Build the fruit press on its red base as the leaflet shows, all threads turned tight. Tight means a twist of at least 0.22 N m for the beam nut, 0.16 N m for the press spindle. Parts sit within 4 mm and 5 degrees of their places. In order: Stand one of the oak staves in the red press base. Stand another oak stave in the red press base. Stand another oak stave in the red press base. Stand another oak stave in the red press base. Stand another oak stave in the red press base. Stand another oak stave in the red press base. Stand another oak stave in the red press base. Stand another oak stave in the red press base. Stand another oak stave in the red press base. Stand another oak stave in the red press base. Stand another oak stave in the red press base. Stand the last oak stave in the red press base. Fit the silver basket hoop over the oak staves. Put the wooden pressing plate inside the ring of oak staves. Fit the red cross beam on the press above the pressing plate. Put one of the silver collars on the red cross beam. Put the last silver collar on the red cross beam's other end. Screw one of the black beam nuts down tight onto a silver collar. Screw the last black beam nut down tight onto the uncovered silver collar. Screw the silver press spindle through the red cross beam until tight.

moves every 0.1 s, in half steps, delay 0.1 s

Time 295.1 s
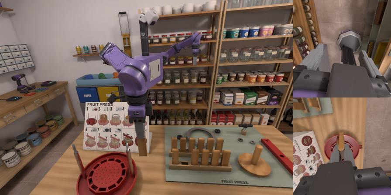C523 R487579349501600500495500400013e455515426 L607563571500600500471500404094e577532646

R374488486500498502500e492486512
R374490486e496494504
R376500484500498502500e498506498
R382516484e500516490
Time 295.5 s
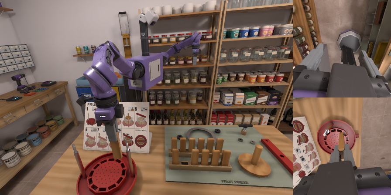C523 R464577346500600500496501400013e453513428 L607563572500600500471500404094e577532646

R410540486500498500500e504524486
R440556492e510520486
R472544496
R490520500498500502500
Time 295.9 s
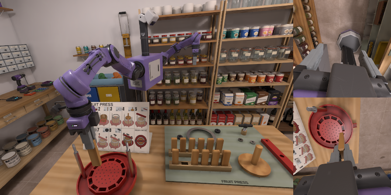C523 R446583343501600501497501400013e453517425 L607563571500600500471500404094e577532646

hold
hold
hold
R502528496e512512490
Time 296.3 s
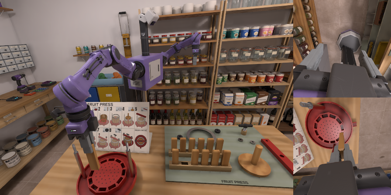C523 R444586343500600500497500400013e454517425 L607563572500600500471500404094e577532646

R506558492502498500500e524524484
R506592494e526534476
R504608496e514538478
R500610500e504540482
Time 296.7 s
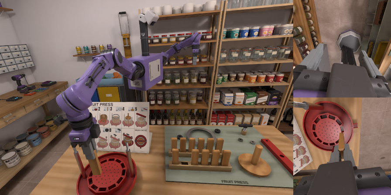C523 R445595342500600501498501400013e457521422 L607563571500600500471500404094e577532646

R498598502e498542484
R498574502
R500556500498500498500
R500544500
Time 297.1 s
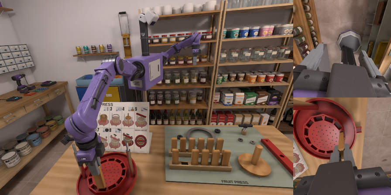C523 R445614342500600501498501400013e457529419 L607563571500600500471500404094e577532646

R500540500
R500526500
hold
hold
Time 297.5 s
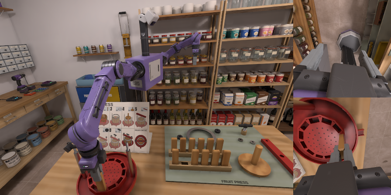C523 R445621342500600500498500400013e457533418 L607563571500600500471500404094e577532646

R500502500500500500516
hold
R500502500
hold
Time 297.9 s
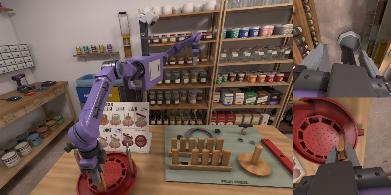C523 R445621342500600500498500400029e457533418 L607563572500600500471500404094e577532646

R500494500
R500470500
R504446500500504500500
R522444498500518500503
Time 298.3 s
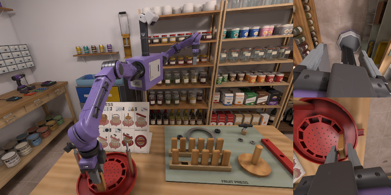C523 R445620342500600500498500400029e457532418 L607563571500600500471500404094e577532646

R542458494500532500504
R564478490500540500500
R576492486500544500500
R582502492500544500500
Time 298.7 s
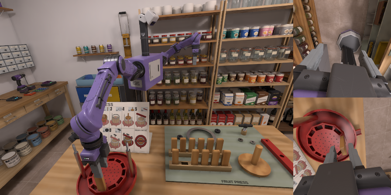C523 R452611341500600500481500402033e461527419 L607563572500600500471500404094e577532646

R582504500500544500504
R580504510500544500500
R578504520500544500500
R578504528500544500500
